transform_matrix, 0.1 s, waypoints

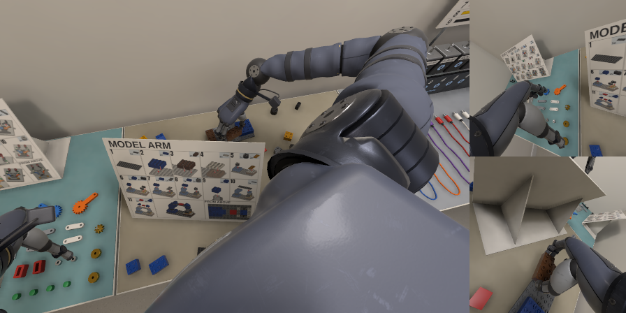R 380 -336 111, -1 0 -100, 19 98 0, 58, tips 15 12 125, 23 85 125, 7 85 125, -10 42 56, -22 42 51. L 404 177 249, 0 0 -100, -100 0 0, 96, tips 15 12 123, 21 -106 124, 4 -106 125, -13 -107 122, -28 -104 102. Base. Head -46 62. Camera 95 -47 685, 33 -34 -88, -72 -69 0
right matrix: -0.981 0.194 -0.005 0.380 0.194 0.981 0.004 -0.336 0.006 0.003 -1.000 0.111; gripper: 0.058; thumb: 0.015 0.012 0.125; index: 0.023 0.085 0.125; middle: 0.007 0.085 0.125; ring: -0.010 0.042 0.056; little: -0.022 0.042 0.051
left matrix: 0.000 -1.000 -0.001 0.404 -1.000 0.000 0.001 0.177 -0.001 0.001 -1.000 0.249; gripper: 0.096; thumb: 0.015 0.012 0.123; index: 0.021 -0.106 0.124; middle: 0.004 -0.106 0.125; ring: -0.013 -0.107 0.122; little: -0.028 -0.104 0.102
base: 0.000 0.000 0.000
head: -0.811 1.079

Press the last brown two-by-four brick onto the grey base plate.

right matrix: -0.935 0.354 0.002 0.413 0.354 0.935 0.011 -0.324 0.001 0.011 -1.000 0.122; gripper: 0.043; thumb: 0.017 0.036 0.120; index: 0.023 0.072 0.125; middle: 0.006 0.071 0.122
left matrix: 0.000 -1.000 -0.001 0.404 -1.000 0.000 0.000 0.178 0.000 0.001 -1.000 0.249
head: -0.801 1.079
